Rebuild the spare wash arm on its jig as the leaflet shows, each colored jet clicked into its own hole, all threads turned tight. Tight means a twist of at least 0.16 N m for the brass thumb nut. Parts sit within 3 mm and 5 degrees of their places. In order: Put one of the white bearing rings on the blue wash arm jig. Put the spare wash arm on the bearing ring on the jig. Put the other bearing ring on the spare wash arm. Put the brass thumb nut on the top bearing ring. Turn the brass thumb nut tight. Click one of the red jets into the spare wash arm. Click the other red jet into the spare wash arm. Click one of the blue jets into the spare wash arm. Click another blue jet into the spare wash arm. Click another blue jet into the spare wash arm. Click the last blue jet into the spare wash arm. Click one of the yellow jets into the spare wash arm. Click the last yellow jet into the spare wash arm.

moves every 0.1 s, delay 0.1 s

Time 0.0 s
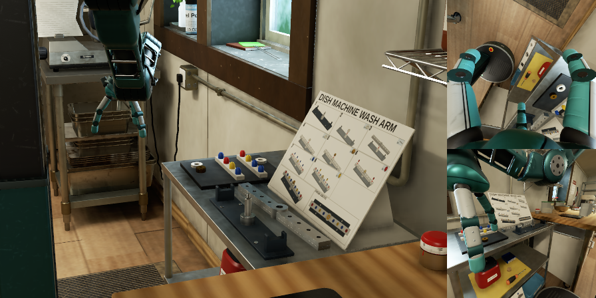C517 R434620697500600500597500525148t500416653i573542653m427542653e449576637

hold
R505502503501498498500t500506500i495497500m505497500
R514505508504495495500t500512500i490494500m510494500
R526508515507490491500t500511500i490494500m510494500
R536510520509484488500t500509500i491495500m509495500
R542510521509480486500t500506500i491495500m509495500
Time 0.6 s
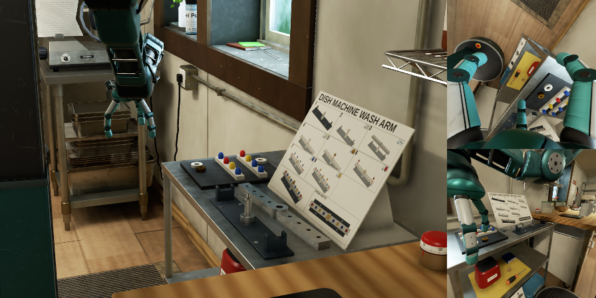C517 R445624704512599510591485539125t500429653i561535653m439535653e451573639

R544509519507478485500t500505500i491495500m509495500
R543507515506476486500t500505500i491495500m509495500
R541506512504475487500t500507500i491495500m509495500
R540505509502474488500t500508500i491495500m509495500
R537504506500474489500t500508500i490494500m510494500
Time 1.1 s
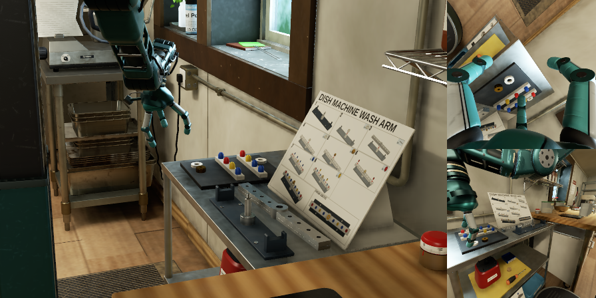C517 R469628712526592528558461571098t500439653i548528653m452528653e456569643

R535504502498473490500t500508500i490494500m510494500
R533504499496473492500t500508500i490494500m510494500
R532504496494473493500t500508500i489494500m511494500
R531504492493473494500t500509500i489494500m511494500
R530504488492474495500t500512500i490494500m510494500
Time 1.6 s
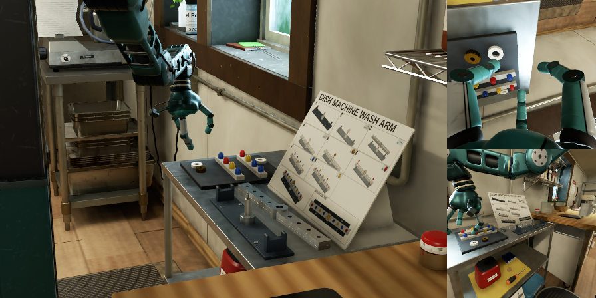C517 R487630711523591534509463593065t500452653i532519653m468519653e462568643

R529505484491474496500t500512500i495497500m505497500
R528505480489474498500t500513500i496498500m504498500
R528505477488475499500t500504499i493496498m507496498
R529505473487475500500t500515495i480488491m520488491
R528505469487476501500t500504500i501500500m499500500
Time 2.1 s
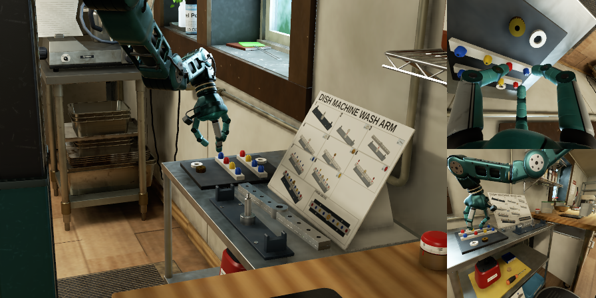C517 R503633699511597523463483591035t500468651i520511650m480511650e469570639

R528504466486476502500t500510498i493496497m507496497
R528503462486477503500t500497502i511506504m489506504
R524502464488480503500
R517502471490485502500
R510500483494492501500
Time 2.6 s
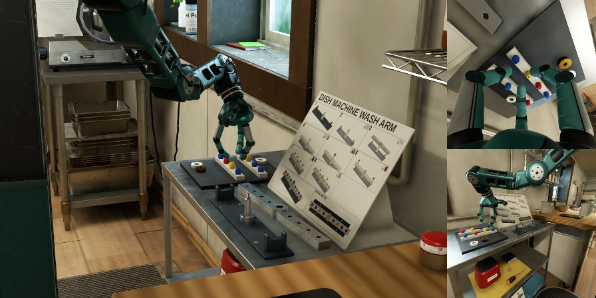C517 R516634679501600502431499572041t500471652i525514652m475514652e474575632

R503500493
R500500499
hold
hold
B501500505
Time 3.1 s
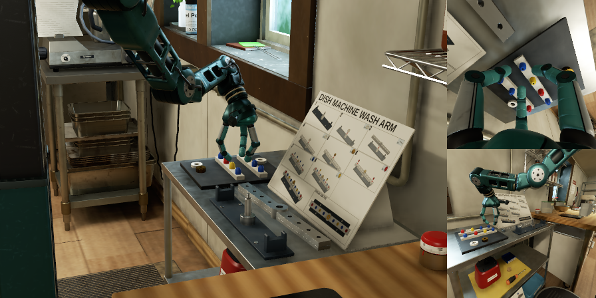C517 R517634678500600500429500570043t500470652i526515652m474515652e475576631

B502500519
R500500501 B504500537
R499500502 B506500552
R499500502499499500500 B507500561
R499500501 B507500563
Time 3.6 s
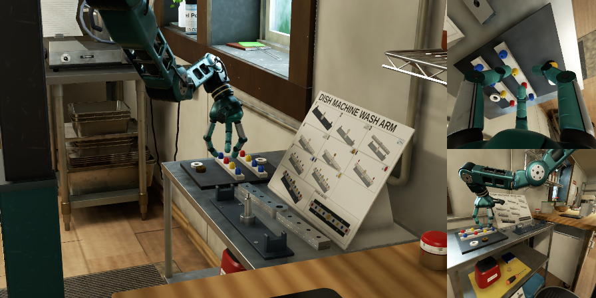C517 R503634690500600500419500559043t500470652i526515652m474515652e468575638

R499500500500500500500 B507500559
R500500499 B506500548
B504500532
B502500514
R502499499
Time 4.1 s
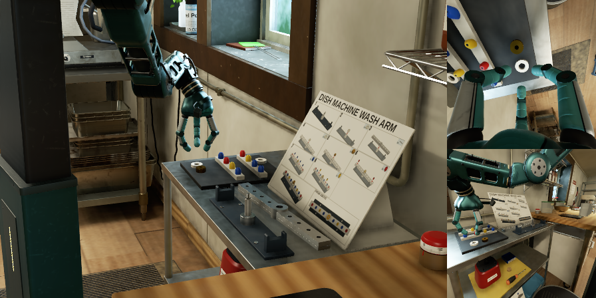C517 R486634701500600500411501546043t500470652i526515652m474515652e460575644

hold
hold
hold
hold
R500505502
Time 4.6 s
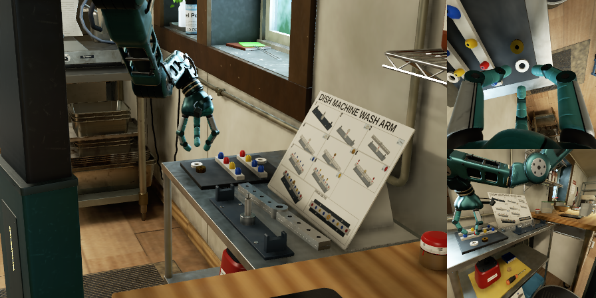C517 R487634701500600500411500546043t500470652i526515652m474515652e460575644

R499510504
R499514503
R500517501
R500518499
R500518499
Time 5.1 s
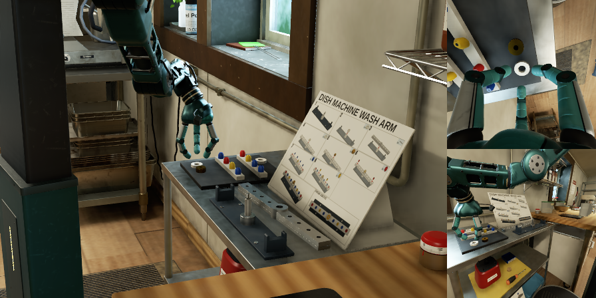C517 R486642702500600500411500546043t500470652i526515652m474515652e460573646

R500516500
R500512501
R500507500
hold
hold
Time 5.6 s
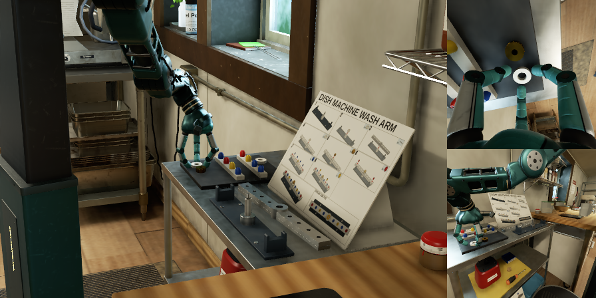C517 R486648702500600500411500546043t500470652i526515652m474515652e460571648

R500501499t500502500i498499500m502499500
R500502500t500505500i496498500m504498500
hold
Rt500505500i496498500m504498500
Rt500505500i496498500m504498500
Ri496498500m504498500
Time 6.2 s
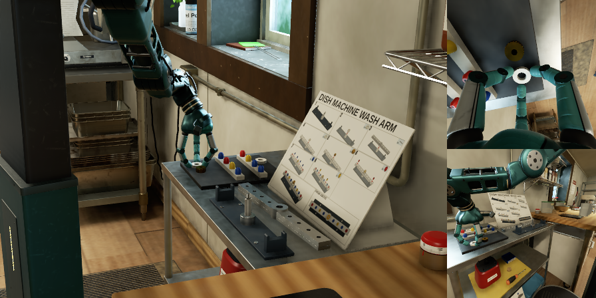C517 R486648702500600500411500546033t500476652i522513652m478513652e460571648

Rt500505500i496498500m504498500
Rt500502499i498499499m502499499
R500501499t500503498i496498498m504498498
R500495499
R501485498
R503472493500499500500
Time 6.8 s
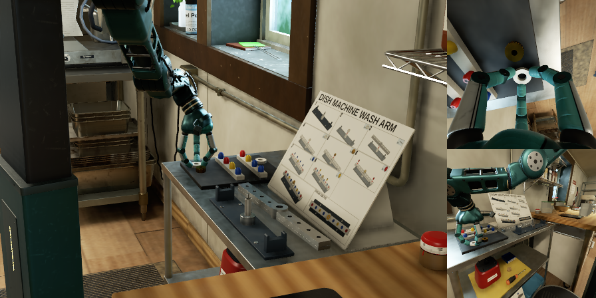C517 R486646702500600500411500546029t500478652i521512652m480512652e460573646

R505462485500498500500
R509462472500497500500
R513469460500496500500
R517479451499495500500
R519490443499495500500
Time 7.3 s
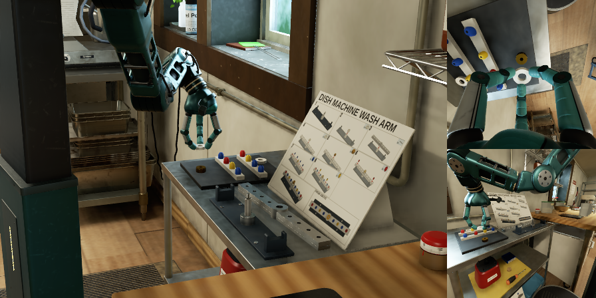C517 R491628688500600501409500541029t500478652i521512652m480512652e461586630

R520498438499496500500
R521500437499497500500
R521500437499498500500
R521500438
R521501438499502500500
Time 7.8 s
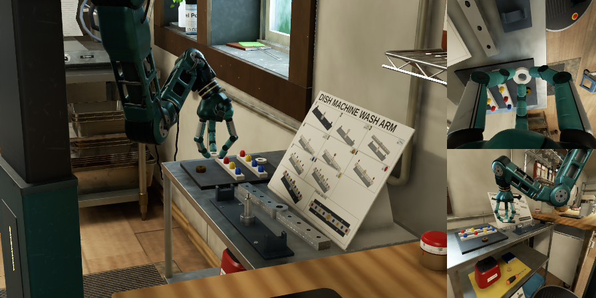C517 R502627654500600501407500536029t500478652i521512652m480512652e460597604

R520501439499504500500
R520500439499505499500
R520500438499507499500
R520501439499508499500
R520501442499508499500
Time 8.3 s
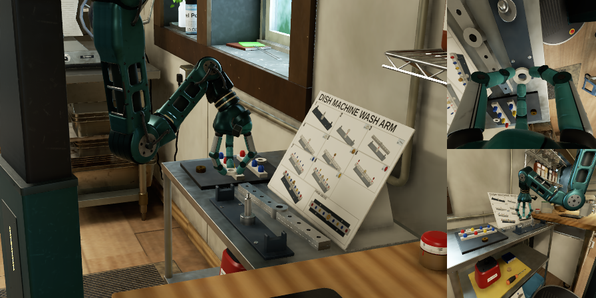C517 R512627620500600500410500544029t500478652i521512652m480512652e453600587

R517500451499507500500
R512500466499506500500
R507501481
R503501493
R501500499
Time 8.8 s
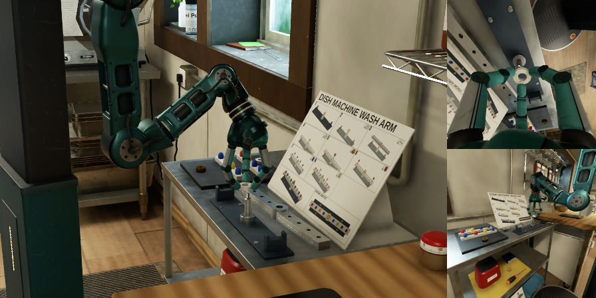C517 R519627600500600500415500553029t500478652i521512652m480512652e451600585

hold
hold
R503504502
R506509504
R504511503
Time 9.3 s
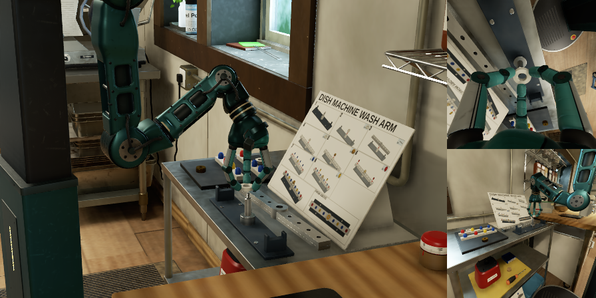C517 R519628601500600499415500553029t500478652i521512652m480512652e451600585

R501512501
R500512500
R500513500
R500517500
R500521500
